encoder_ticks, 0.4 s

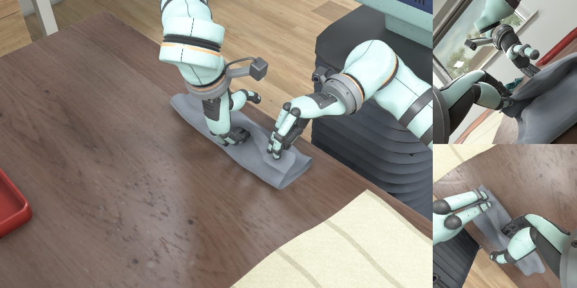R joints 102 23 -62 60 149 -140 108, 516 12 63, -82 -9 -56, 56 6 -83, 45, tips 13 10 104, 18 68 105, 3 68 105. L joints 53 43 -52 136 12 -107 107, 536 91 59, 69 -7 -72, -72 0 -70, 0, tips 12 -31 105, 18 -40 105, 4 -40 106. Torso joints 121. Base. Camera 957 494 629, -44 -57 -69, -75 66 -6
3204,2305,1345,2728,3746,459,3278,45,13,10,104,18,68,105,3,68,105,2653,2535,1459,3592,2183,833,3266,0,12,-31,105,18,-40,105,4,-40,106,121,0,0,2048

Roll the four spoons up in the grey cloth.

3198,2327,1341,2785,3744,475,3300,45,13,10,104,18,68,105,3,68,105,2638,2528,1465,3609,2202,810,3257,0,14,-51,97,16,-28,99,4,-34,102,120,0,0,2048
